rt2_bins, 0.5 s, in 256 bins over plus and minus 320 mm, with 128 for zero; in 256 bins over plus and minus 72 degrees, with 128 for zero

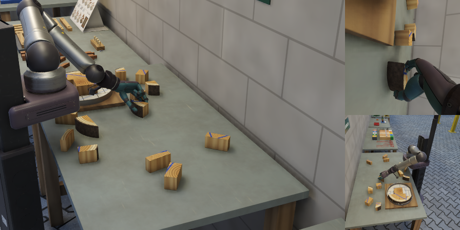R 475 30 38, 27 -65 -71, 92 38 0, 60, tips 15 9 124, 24 84 126, 7 84 126, -10 40 65, -21 39 59. Base. Camera -573 -1500 892, 56 70 -44, 78 -62 1

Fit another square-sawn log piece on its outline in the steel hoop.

0 125 134 140 128 128 128 97 128 128 128 128 128 128 128 128 128 128 128 128 128 128 128 128 128 128
